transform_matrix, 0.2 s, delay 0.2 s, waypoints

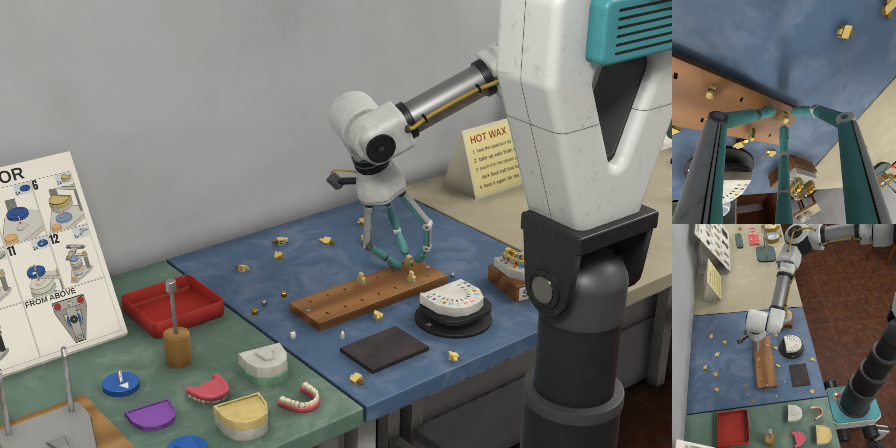R 552 -182 35, 1 -36 -93, 2 -93 36, 28, tips 0 -21 200, 18 10 199, -17 10 199. Base. Camera -753 879 869, 74 -52 -42, -58 -82 -1
matrix: 1.000 0.021 0.011 0.552 0.024 -0.931 -0.365 -0.182 0.002 0.365 -0.931 0.035; gripper: 0.028; thumb: 0.000 -0.021 0.200; index: 0.018 0.010 0.199; middle: -0.017 0.010 0.199
base: 0.000 0.000 0.000

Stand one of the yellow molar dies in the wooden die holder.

matrix: 1.000 0.026 -0.009 0.551 0.025 -0.997 -0.071 -0.183 -0.011 0.071 -0.997 0.031; gripper: 0.035; thumb: 0.000 -0.032 0.202; middle: -0.018 0.010 0.199
